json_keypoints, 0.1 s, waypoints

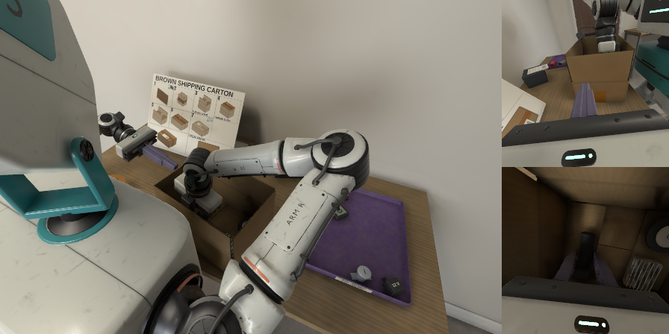R 308 21 33, 3 21 -98, -15 -97 -21, 40. L 387 154 134, 1 -95 -31, -100 -1 0, 0. Base. Camera -8 -306 642, 67 32 -67, 45 -89 3
{"right": {"points": [304.2, -3.9, 150.6, 312.0, 50.0, 39.5, 303.2, -8.0, 27.0]}, "left": {"points": [385.4, 268.4, 171.5, 376.7, 154.2, 134.4, 396.7, 154.4, 134.4]}, "base": [0.0, 0.0, 0.000]}

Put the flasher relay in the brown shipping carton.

{"right": {"points": [304.0, -14.6, 216.8, 311.9, 39.1, 105.7, 303.0, -18.8, 93.2]}, "left": {"points": [385.8, 268.1, 171.5, 377.0, 153.9, 134.4, 397.2, 154.2, 134.4]}, "base": [-0.1, 0.0, 0.000]}
